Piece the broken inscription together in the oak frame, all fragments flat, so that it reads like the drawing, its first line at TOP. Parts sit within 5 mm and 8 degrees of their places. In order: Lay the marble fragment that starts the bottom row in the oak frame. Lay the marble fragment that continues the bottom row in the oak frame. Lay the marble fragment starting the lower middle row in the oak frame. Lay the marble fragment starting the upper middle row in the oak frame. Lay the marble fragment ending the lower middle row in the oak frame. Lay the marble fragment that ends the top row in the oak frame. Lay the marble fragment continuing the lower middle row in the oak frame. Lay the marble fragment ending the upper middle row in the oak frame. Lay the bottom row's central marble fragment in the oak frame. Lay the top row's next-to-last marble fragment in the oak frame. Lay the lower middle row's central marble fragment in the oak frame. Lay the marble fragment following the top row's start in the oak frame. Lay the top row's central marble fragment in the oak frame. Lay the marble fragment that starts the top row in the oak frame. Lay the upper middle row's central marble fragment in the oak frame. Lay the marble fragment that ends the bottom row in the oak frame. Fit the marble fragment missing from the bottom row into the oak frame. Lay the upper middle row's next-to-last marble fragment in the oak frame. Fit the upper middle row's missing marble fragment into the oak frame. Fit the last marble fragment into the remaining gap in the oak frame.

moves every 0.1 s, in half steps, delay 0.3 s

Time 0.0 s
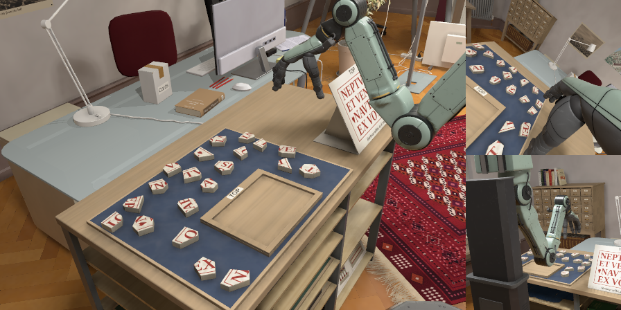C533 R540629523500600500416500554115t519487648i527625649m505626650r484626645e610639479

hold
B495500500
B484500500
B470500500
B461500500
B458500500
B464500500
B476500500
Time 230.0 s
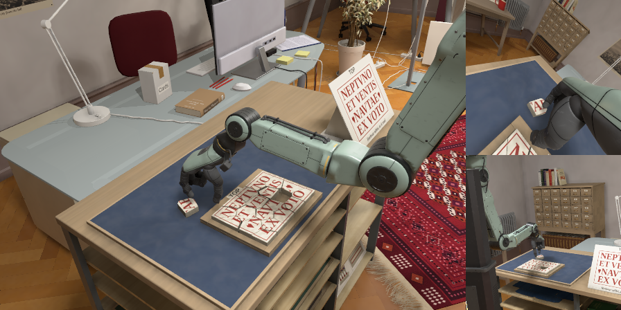C533 R469680469501600501405501530037t520517649i520595650m508552589r487549579e569623416

R470498511498442500500
R475500510498450500500
R482504506500464500500
R489506503500478502500
R498508500
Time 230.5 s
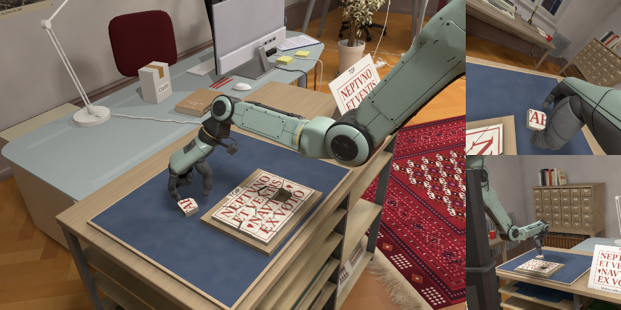C533 R460680472500600501403500474037t520517649i520595650m508552589r487549579e555613431

R500506500500498500500
hold
hold
hold
hold
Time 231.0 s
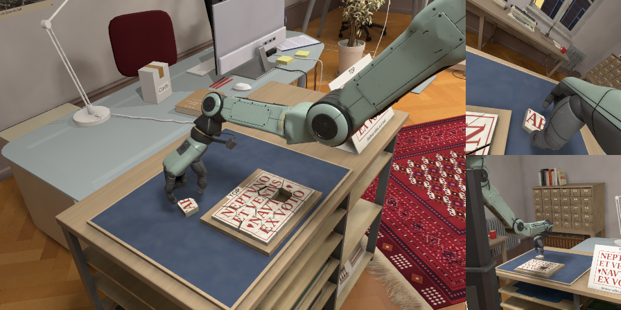C533 R458682473500600500410500456037t520517649i520595650m508552589r487549579e548607438

hold
R500508500
R500518500
R500524500
R500526500t500502500i500499500
R500524500
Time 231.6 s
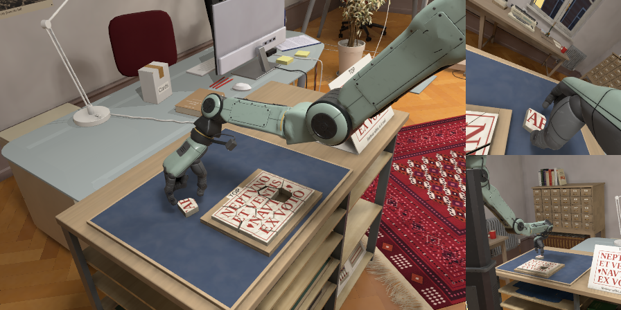C533 R458683473500600500410500456037t520517649i520595650m508552589r487549579e547606438

R500518500t500506500i500494500m500500499r500500499
R500510500t500502500i500498500m500500501r500500501
R500506500t500505500i500495500
R500502500t500506500i500494500m500500501r500500501
Rt500510500i500490500
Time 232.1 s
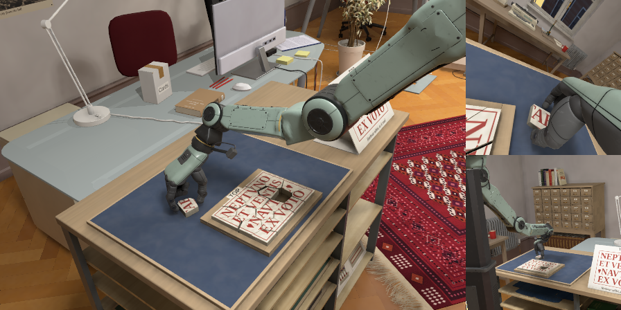C533 R457689473500600500410500456032t520521649i520592650m508552589r487549579e546605439

Rt500502500i500497500m500500499r500500499
Rt500508498i501491498m500500497r500500497
Rt501515496i502485496m500499496r500500496
Rt501516496i502484496m500500496
Rt501518496i502483496m500500496r500500496
Rm500500496
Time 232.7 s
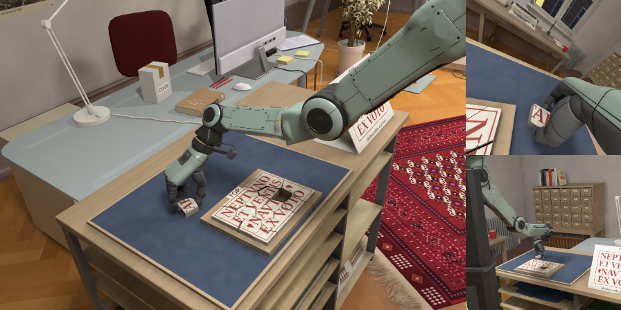C533 R457690473500600500410500456026t520525649i520587650m508552589r487549579e545604439

Rm500500496r500500497
R500494500m500500496r500501497
R500488500
R500472500m500500496r500501497
R504458499
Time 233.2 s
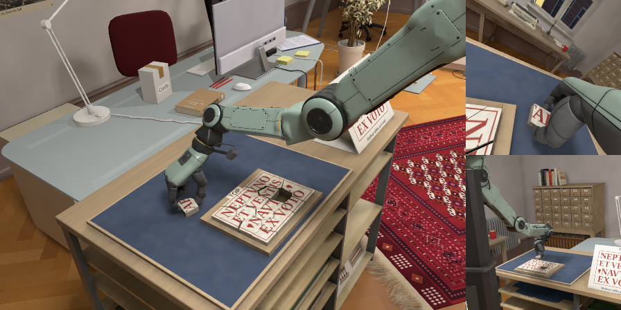C533 R458690473500600500410500456024t519526648i520586649m508552582r487549574e545604439

R516454500500508500500m500501497r500501497
R533458502500516500500
R551470502500526500500
R567484502498534500500m500501499r500501499
R578494502498536500500
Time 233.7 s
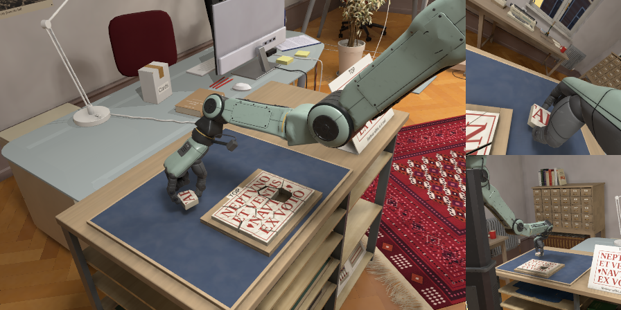C533 R459682473500600500409500458024t519526648i520586649m508552577r487550570e550609436

R585496504500542500500
R598500503500548498500
R608502504499554498500
R618500506499558498500
R622502505500560498500
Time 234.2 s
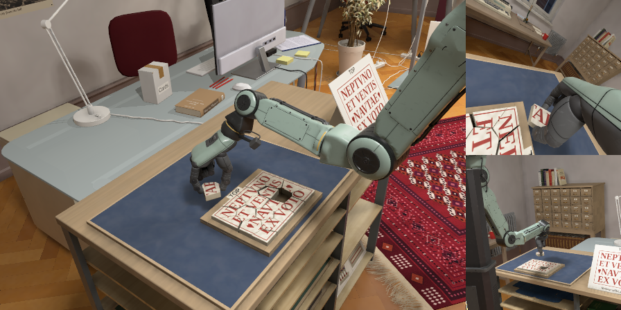C533 R478677474499600500401499489025t519526648i520586649m508554576r487552568e570621423

R624506506500562498500
R620510507500560498500
R592518504500546498500
R557522502500528498500
R528518503500514498500
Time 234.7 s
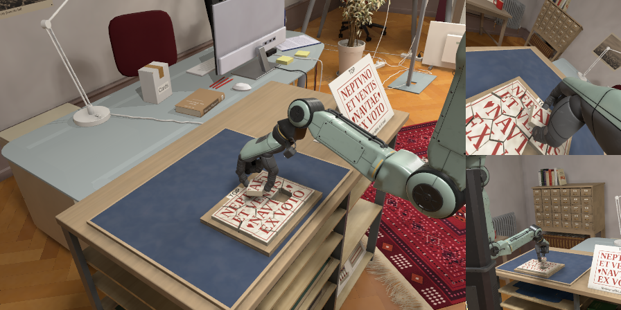C533 R510677476499600499410500544025t519526648i520586649m508554576r487552568e593628401

R508512502
hold
hold
R500500500500500498500
hold
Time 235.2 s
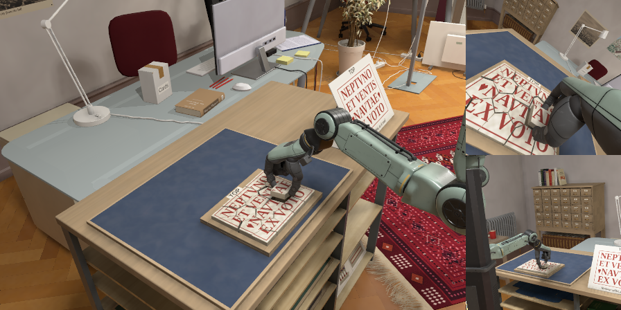C533 R525681476499600499424500565025t519526648i520586649m508554576r487552568e601628391

hold
R500502500
R500504498500498498500
R500504498
R500504500
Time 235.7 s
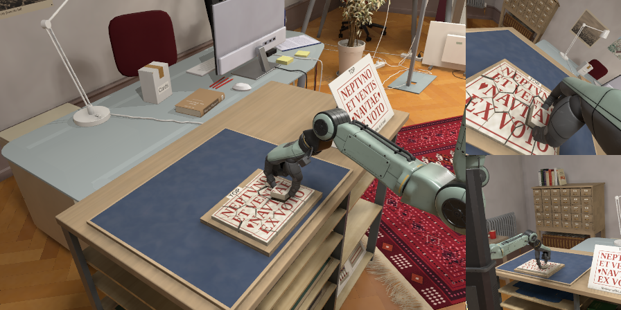C533 R525682476500600499424501565025t519526648i520586649m508554576r487552568e601628391

R500504500
R500502500
R500502500
R500504500
hold
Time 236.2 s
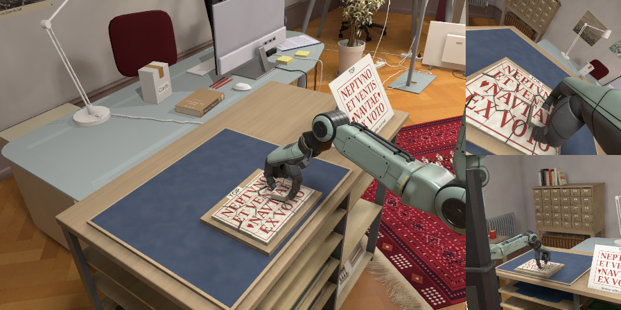C533 R525683476501600500423501564025t519526648i520586649m508554576r487552568e601628391

R500504498
hold
hold
hold
hold
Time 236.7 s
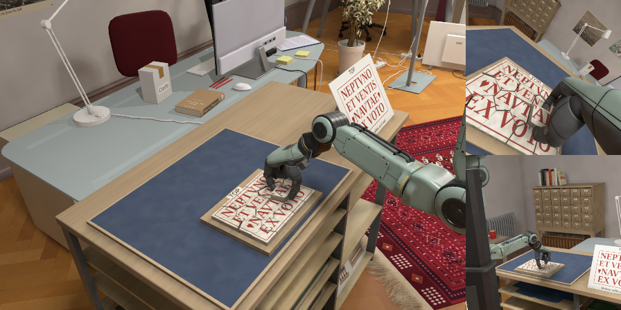C533 R525684476501600500423501564025t519526648i520586649m508554576r487552568e601628391

hold
R502502500t500509499i501491499
R502504500t500499500i500499500
Ri500501500
Rt500499500
Rt500499500
R502500500
R502496500t500496500i500503500
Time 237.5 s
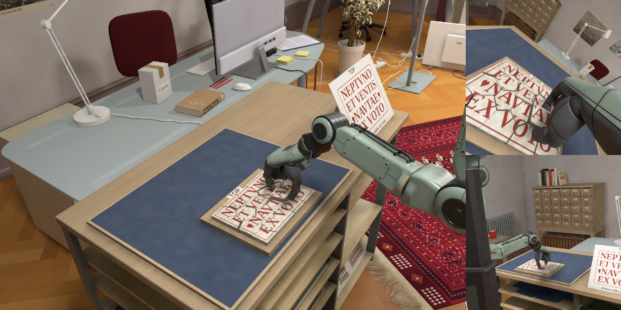C533 R525684476501600500423501564027t519525648i519589650m508554576r487552568e601628391

R506488501t500492500i500507500m500499505r500498504
R519472507t500489500i500512500m500499507r500497507
R532460512t500488500i500513500m500500507r500497508
R541460516t500488500i500511500m500500507r500499507
R545464517500500502500m500500507r500500505
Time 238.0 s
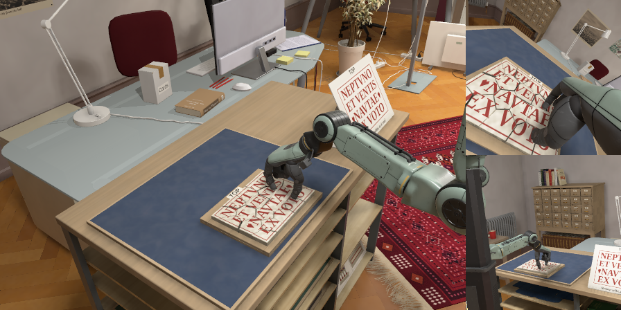C533 R526682476501600499423501564035t519519648i520594650m508553578r487550570e601628391

R545468517i500502500
R543474517m500500503r500500502
R536482513
R527490509
R515496506
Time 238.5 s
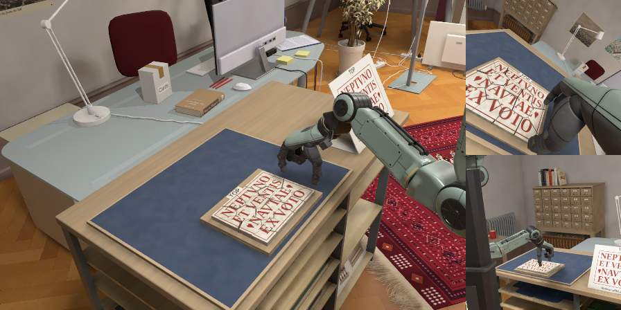C533 R538672481499600500423500564055t519506648i519607650m508553589r487548579e600627389

hold
hold
hold
hold
hold
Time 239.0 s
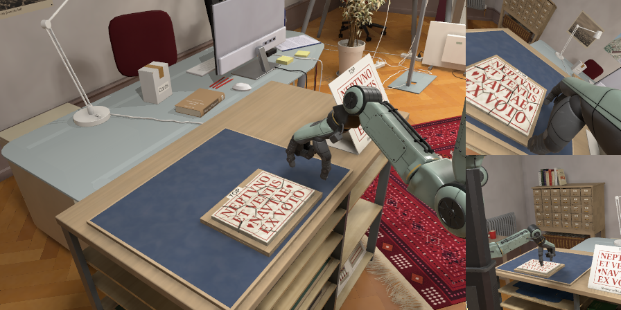C533 R543670483500600500423500564055t519506648i519607650m508553589r487548580e599627388

hold
hold
hold
hold
hold
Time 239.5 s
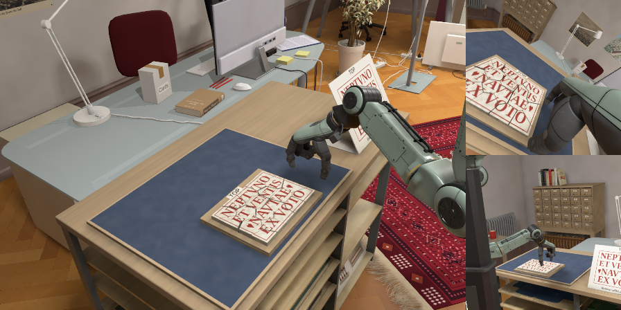C533 R543670483500600500423500564055t519506648i519607650m508553589r487548580e599627388

hold
hold
hold
hold
hold
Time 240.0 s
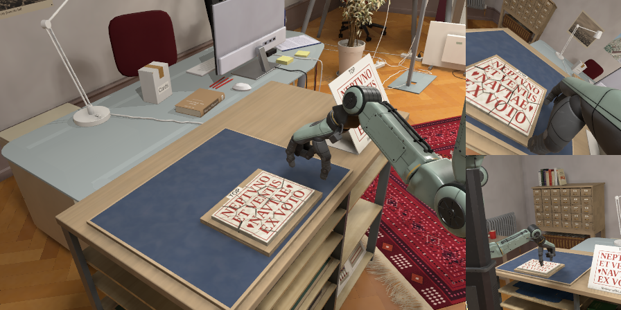C533 R543670483500600500423500564055t519506648i519607650m508553589r487548580e599627388

done
